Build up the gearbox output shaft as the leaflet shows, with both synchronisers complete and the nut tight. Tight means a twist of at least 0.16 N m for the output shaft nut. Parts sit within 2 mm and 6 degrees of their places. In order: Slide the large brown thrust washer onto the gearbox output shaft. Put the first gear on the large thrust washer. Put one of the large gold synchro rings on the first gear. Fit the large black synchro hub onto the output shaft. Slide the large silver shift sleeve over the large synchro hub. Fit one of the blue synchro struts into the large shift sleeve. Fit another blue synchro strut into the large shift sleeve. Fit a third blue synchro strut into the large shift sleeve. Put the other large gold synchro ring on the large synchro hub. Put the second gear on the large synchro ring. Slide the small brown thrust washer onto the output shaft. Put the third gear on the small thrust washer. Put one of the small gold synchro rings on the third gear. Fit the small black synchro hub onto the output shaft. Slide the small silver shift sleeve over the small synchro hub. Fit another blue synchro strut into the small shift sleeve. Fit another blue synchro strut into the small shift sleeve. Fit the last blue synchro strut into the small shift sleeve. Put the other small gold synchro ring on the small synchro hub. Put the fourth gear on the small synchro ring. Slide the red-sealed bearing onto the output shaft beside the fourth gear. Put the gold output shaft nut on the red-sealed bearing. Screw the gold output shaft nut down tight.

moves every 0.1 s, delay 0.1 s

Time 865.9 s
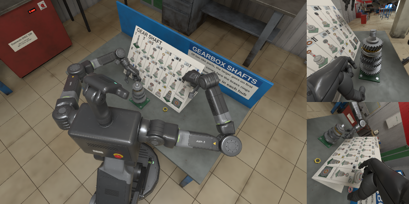C560 R556715402520594529425496566057t515498625i515596626m507544574r490540566l479539559e586707311 L464760439491586450402500518039t516490615i515416616m506456574r490460566l478461560e386712421

R505500487503485493500e496525502
R503501490502488495500e496520504
R501500494502491497500
R500500496501495498500
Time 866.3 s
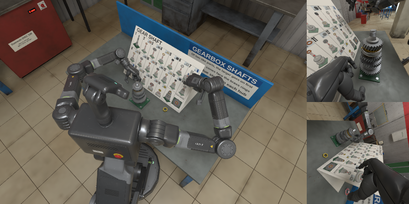C560 R558715399521591536415499552057t515498625i515596626m507544574r490540566l479539559e585716312 L464760439491586450402500518039t516490615i515416616m506456574r490460566l478461560e387711421

hold
hold
R500499499
R506501498t500505500i500495500
R515503496t500507500i500493500
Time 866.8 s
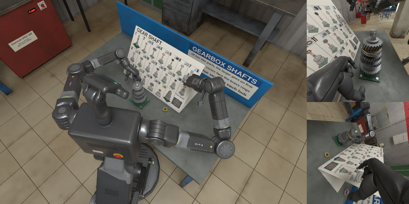C560 R559716398521591537414500551057t515498625i515596626m507544574r490540566l479539559e584717312 L464760439491586450402500518039t516490615i515416616m506456574r490460566l478461560e387711421

R527507495t500507501i500493501m500500499l500500499
R537511495t499500500i500500499m500499500l500501500
R546517498t500503500i500497500
R551523503t500501499i500498499m500500501l500500501
